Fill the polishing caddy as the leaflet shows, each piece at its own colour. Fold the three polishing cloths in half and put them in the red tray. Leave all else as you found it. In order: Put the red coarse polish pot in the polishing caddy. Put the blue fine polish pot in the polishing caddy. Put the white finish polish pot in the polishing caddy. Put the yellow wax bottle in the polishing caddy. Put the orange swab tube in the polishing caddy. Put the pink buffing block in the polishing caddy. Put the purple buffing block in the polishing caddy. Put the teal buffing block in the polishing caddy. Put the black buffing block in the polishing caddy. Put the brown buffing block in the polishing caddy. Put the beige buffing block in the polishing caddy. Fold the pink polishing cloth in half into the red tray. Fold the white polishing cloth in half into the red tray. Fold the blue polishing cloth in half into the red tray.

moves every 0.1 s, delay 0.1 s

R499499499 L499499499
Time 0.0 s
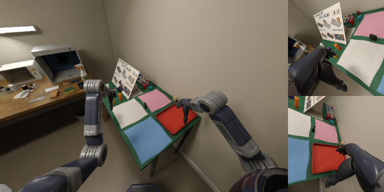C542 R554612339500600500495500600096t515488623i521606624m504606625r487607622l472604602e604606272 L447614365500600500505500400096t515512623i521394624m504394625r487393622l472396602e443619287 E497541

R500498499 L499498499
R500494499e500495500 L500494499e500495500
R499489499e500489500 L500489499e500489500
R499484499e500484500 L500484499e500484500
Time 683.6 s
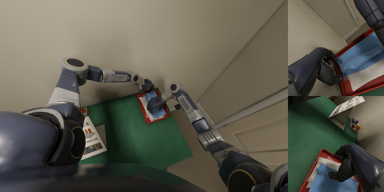C556 R520661327500600500403500476050t515515624i521579625m504580625r487580621l472582609e575619268 L506661371497600508406500465050t515485624i521420626m504420625r488420622l472418610e427568326 E512556

R502503499t500502500r500499500l500499500 L500502499t500499500i500501500m500501500r500501500l500501500
R504506499i500498500m500497500r500497500l500497500 L500505500t500498500i500503500m500503500r500503500l500503500
R505508499t501508500i500496500m500498500 L500508500t501492500i500504500m500502500
R505510499t500503500i500497500m500497500r500497500 L499509500t500497500m500503500r500503500
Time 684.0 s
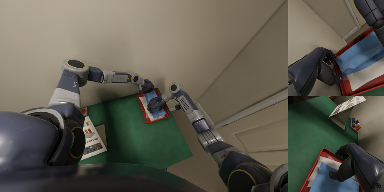C556 R521664327500600499403500476045t515517624i521577625m504578625r487578622l472580609e575620268 L506664372497600508406500465046t515483624i521423626m504422625r488422622l472420609e427570325 E512556

R505512499501500500500t500507500i500497500r500497500l500497500 L499510500t501493499i500504499m500502499r500503500l500503500
R506513499t501517497i500491499m500494499r500495500l500495500e503500499 L499511501t501483496i500510498m500506498r500505500l500505500
R506514499t500501500i500499500m500499500 L500513500t500499500i500501500m500501500
R505514499t501510498i500493499m500495499r500496500l500496500 L500513500500501500500t500491499i500505500m500503500r500504500l500504500
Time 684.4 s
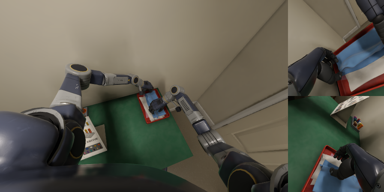C556 R523669327500600500403500476029t516528623i521571625m504574625r487574622l472576609e575620267 L506668372497600508406500465029t516471623i521430624m504426624r488426622l472424609e428574325 E512556

R503515499t499493502i500500501m500498501 L500513500t499507502i500499501m500501501
R501514499t500502500i500498500m500499500r500498500l500498500 L500512500t500498500i500502500m500501500r500502500
R501512499t500509498i500495499m500497499 L500510499t501489498i500507499m500504500
R501511498t500498500i500501500m500499500r500499500l500499500 L499509498t500500501i500501500m500500501l500501500
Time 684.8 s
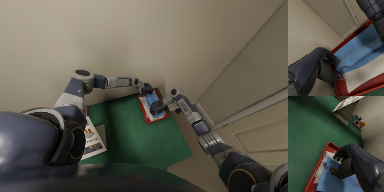C556 R524676327500600500403500476026t516529623i521569625m504572625r487571621l472573609e575621266 L506675373497600508406500466026t515471623i521432625m504428625r488429622l472427610e430581323 E512556

R501510499i500501501m500498501 L500508499t500497500i500502500m500502500
R500508499m500499501 L500507499t499510502i500496501
R500504499 Lm500502500
L500500499
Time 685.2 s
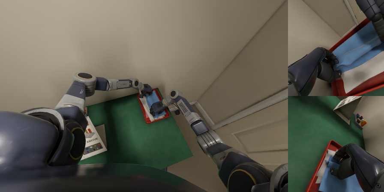C556 R524679327500600500403500476029t515525624i521570626m504570626r487570621l472572609e574621266 L505678373497600508406500466026t515472624i521432625m504430625r488430622l472428610e430584322 E512556

Lt500502500
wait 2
L500499499500500501500
L499500499500500503500
L499501498499500505500
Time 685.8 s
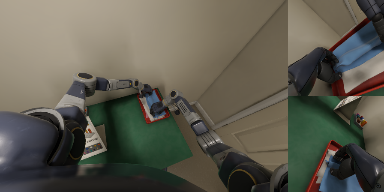C556 R524679327500600500403500476030t515525624i521570626m504569626r487570621l472572609e574621266 L505678373496600508406499466030t515476624i521431625m504431625r488430622l472428610e431584322 E512556

L499501498498500506500
L498501498498499507500
L496501497498499508500
L496500497498500506500
